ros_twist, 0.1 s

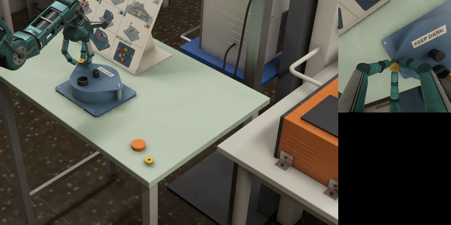R 490 257 957, -1 0 -100, -68 -73 0, 25, tips 0 -20 152, 18 10 152, -18 10 152. Base. Camera -87 -1269 1979, 41 68 -61, 86 -51 1

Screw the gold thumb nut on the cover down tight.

twist: {linear: {x: 0.003, y: -0.010, z: -0.001}, angular: {x: 0.03, y: 0.00, z: 2.00}}
gripper: {position: 0.034}
thumb: {thumb_x: 0.000, thumb_y: -0.009, thumb_z: 0.000}
index: {index_x: 0.017, index_y: 0.014, index_z: 0.001}
middle: {middle_x: 0.000, middle_y: 0.000, middle_z: 0.000}
cmd_vel: {linear: {x: 0.000, y: 0.000}, angular: {z: 0.00}}
